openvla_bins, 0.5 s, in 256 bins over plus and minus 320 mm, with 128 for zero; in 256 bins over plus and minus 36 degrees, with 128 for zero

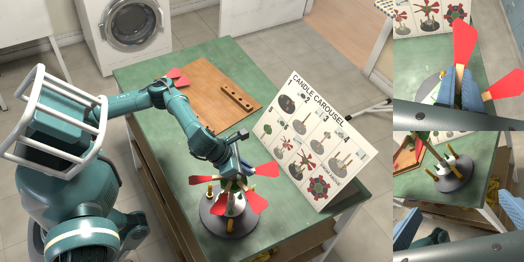R 14 384 933, 38 -29 88, 76 63 -12, 110. L 153 114 1094, 66 41 63, 9 79 -61, 11. Base. Camera 1180, 0 -64 -77

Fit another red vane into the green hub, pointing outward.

128 128 128 128 128 128 255 128 130 131 128 128 128 0 128 128 128
